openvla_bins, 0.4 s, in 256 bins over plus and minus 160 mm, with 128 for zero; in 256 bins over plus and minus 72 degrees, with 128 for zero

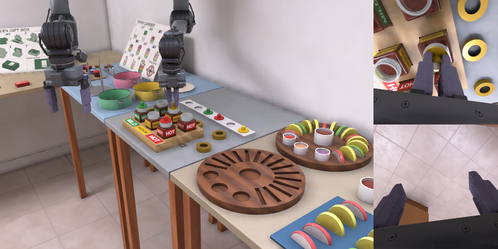R -337 -47 1028, 5 93 38, 98 2 -18, 94. L -50 -76 1303, 3 91 42, 99 -7 9, 14. Base. Camera 573, -3 -91 -42

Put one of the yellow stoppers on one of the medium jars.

128 128 128 128 128 128 255 128 128 128 128 128 128 86 128 128 128
